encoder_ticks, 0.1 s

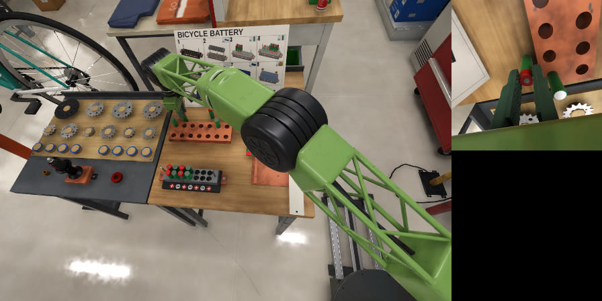R joints -2 66 40 0 74 -38, 1164 34 50, 0 0 -100, -64 77 0, 17. Torso joints 560. Camera 595 225 727, 41 -25 -88, -69 -71 -12
2028,2802,2503,2047,2888,1615,17,560

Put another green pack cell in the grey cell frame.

2027,2791,2489,2047,2912,1616,10,560
